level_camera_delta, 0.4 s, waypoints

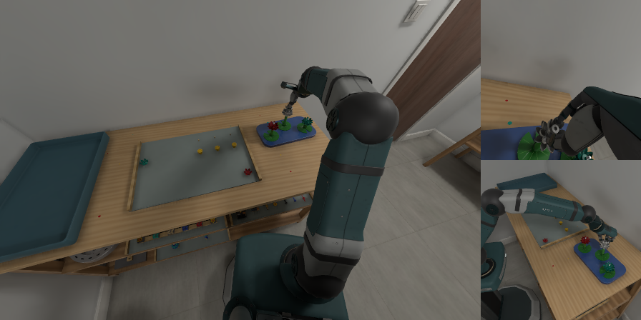R 244 473 692, -18 98 7, 36 0 93, 12, tips 16 27 124, 16 64 125, 6 45 62. Camera 615, 0 80 61, 100 0 0

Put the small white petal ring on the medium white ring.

R499508500500500500488t501512497i502487496m500500500
